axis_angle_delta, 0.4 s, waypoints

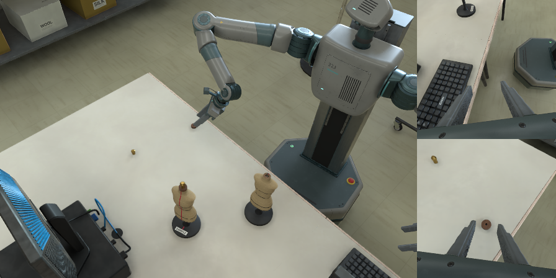R 485 -476 786, 25 -51 -82, -90 -44 0, 51. L 487 488 853, 13 -54 -83, -97 -24 0, 67. Base. Camera 1343 307 2048, -49 -41 -77, -65 76 0

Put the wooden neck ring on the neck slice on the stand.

right position: 1.0 -2.2 -3.6; rotation: -0.10 0.99 0.01 0.1
left position: 0.0 0.0 0.0; rotation: 1.00 0.04 0.00 0.1
base: 0.0 0.0 0.0
